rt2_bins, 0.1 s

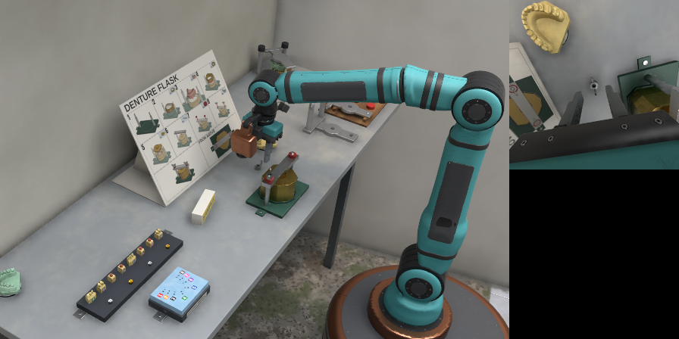R 544 246 52, 0 0 -100, -97 -24 0, 42. Camera -508 1388 1142, 55 -59 -59, -69 -72 8

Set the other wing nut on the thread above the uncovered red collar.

0 128 128 128 128 128 128 158
